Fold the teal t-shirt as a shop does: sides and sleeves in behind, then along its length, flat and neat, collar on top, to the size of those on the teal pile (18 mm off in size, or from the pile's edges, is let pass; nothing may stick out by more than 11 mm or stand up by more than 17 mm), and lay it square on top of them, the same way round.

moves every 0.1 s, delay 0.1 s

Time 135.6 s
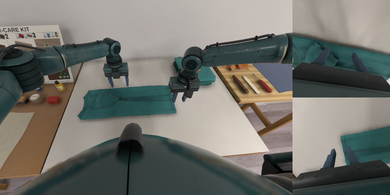C551 R538614338500600500400500490035e601531308 L464621369500600499600500510070e427548307 E494552

L500515501
L500517500
L500515500
L500513499
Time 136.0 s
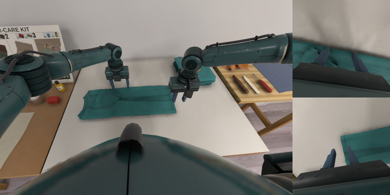C551 R538614338500600500400500490035e601531308 L465627370500600500600500510070e429552307 E494552

L500507500
L500501500
L500493500
L500483500500500500490e495486501
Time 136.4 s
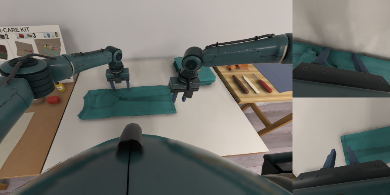C551 R538614338500600500400500490035e601531308 L465628370500600500600500510070e429552307 E494552

L502471499
L504467499
L503478499
L501492500
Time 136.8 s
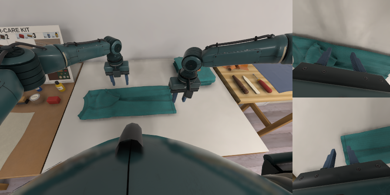C551 R538614338500600500400500490035e601531308 L466617369500600500600500510060e426545308 E494552

hold
hold
hold
R498500501 B500499499
R494500501500499500500 B500498496
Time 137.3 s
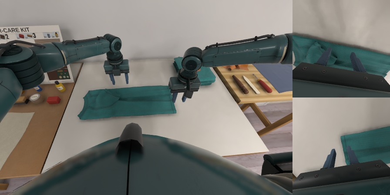C551 R538614338500600500400500490035e601531308 L466616369500600500600500510060e427545308 E494552

R491500501 B500497493
R488500501500498500500 B500495491
R485500502500498500500 B500493489
R482500502500497500500 B500492487
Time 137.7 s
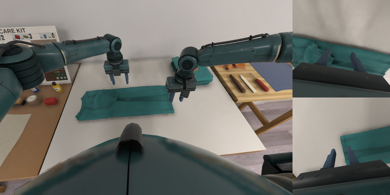C551 R533614339500600500401500488035e598532310 L466617369500600500600500510060e427545308 E494552

R480500502500497500500 B500491484
R477500502500497500500 B500490482
R475500502500496500500e476498511 B500489481
R473500502500496500500 B500489480
